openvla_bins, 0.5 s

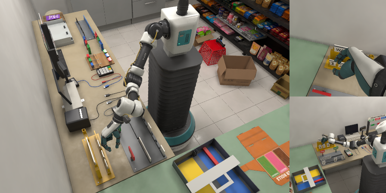R -160 254 1071, 15 92 36, -94 24 -22, 22, tips 15 28 124, 24 65 125, 7 65 125, -10 40 64, -22 39 58. Base. Camera 1139, 0 -66 -75

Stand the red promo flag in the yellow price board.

185 137 145 131 126 127 58 128 128 128 128 128 128 128 128 128 128 128 129 129 128 130 128 128 128
